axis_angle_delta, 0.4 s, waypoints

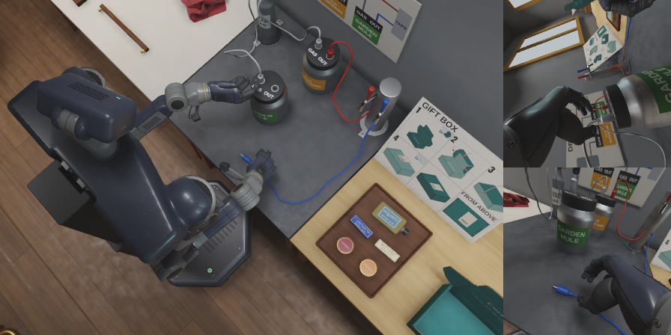R 330 -132 74, 6 38 -92, 99 7 10, 31, tips 15 24 124, 24 69 125, 6 70 125, -10 40 66, -22 39 60. L 475 23 256, 95 7 -31, -13 97 -20, 26, tips 14 -27 124, 24 -69 126, 6 -68 126, -10 -41 61, -22 -40 55. Base. Camera 89 -536 1556, 14 26 -96, 71 -70 -8

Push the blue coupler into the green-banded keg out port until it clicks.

right position: -0.4 0.4 -1.0; rotation: -0.79 0.41 -0.47 0.4; thumb: 0.0 0.0 0.0; index: 0.0 0.0 0.0; middle: 0.0 0.0 -0.1; ring: 0.0 0.0 0.0; little: 0.0 0.0 0.0
left position: -3.1 1.9 8.0; rotation: -0.34 0.94 -0.02 3.2; gripper: 6.2; thumb: 0.1 1.9 0.0; index: 0.0 -1.7 0.0; middle: 0.0 -1.7 -0.1; ring: 0.0 0.0 0.3; little: 0.1 0.1 0.4
base: 0.0 0.0 0.0
